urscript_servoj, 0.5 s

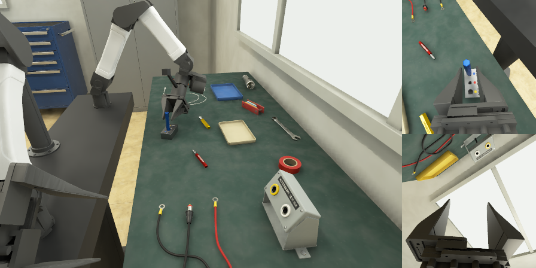R joints -85 -35 153 30 11 -19, 237 -426 192, 99 -1 -16, 10 79 60, 75. L joints 7 31 112 54 42 68, 327 112 80, -28 -71 -64, -93 37 0, 29. Camera 358 -657 467, 9 85 -52, 99 -12 -2
servoj([-1.4759, -0.6158, 2.6681, 0.5211, 0.1858, -0.3401]) # right
rq_move(0) # right
servoj([0.1241, 0.5375, 1.9613, 0.9355, 0.7388, 1.1886]) # left
rq_move(157) # left

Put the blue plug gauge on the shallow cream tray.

servoj([0.1343, 0.5409, 1.9776, 0.9072, 0.7321, 1.2088]) # left
